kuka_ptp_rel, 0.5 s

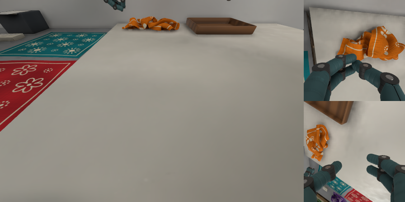R joints 103 79 -68 104 -77 62 18, 565 -174 932, 24 42 -87, -81 -41 -42, 43, tips 0 -31 146, 12 30 147, -12 29 147. L joints 108 45 -73 50 -76 64 -70, 735 118 883, 27 -39 -88, -15 -92 36, 0, tips 0 4 144, 12 -4 146, -12 -4 146. Torso joints 390. Base. Head 0 45. Camera 178 0 916, 71 0 -71, 0 -100 0

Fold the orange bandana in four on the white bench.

R: PTP_REL {A1 0.04, A2 -0.06, A3 -0.01, A4 -0.01, A5 -0.04, A6 0.03, A7 0.07}
L: PTP_REL {A1 5.43, A2 -9.36, A3 -10.09, A4 -5.80, A5 -13.07, A6 0.93, A7 5.59}
L: GRIP(17.7)
L: SET_thumb({thumb_x 0.0, thumb_y 11.8, thumb_z 1.5})
L: SET_index({index_x 0.0, index_y -10.3, index_z 0.7})
L: SET_middle({middle_x 0.0, middle_y -11.0, middle_z 0.5})
